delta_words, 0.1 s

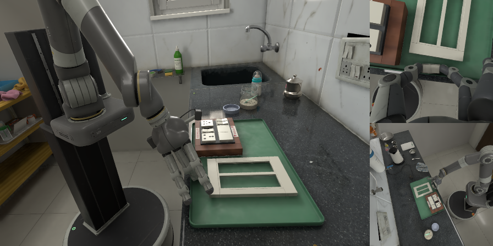R -6 406 491, 44 90 -2, 5 -5 -100, 40, tips 0 -34 175, 30 120 161, 0 30 178, -30 121 161. Base. Camera 444, -4 46 88, 100 9 0

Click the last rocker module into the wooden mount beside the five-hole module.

R up 14 close 15t500516495i500492506m500474491r500491507
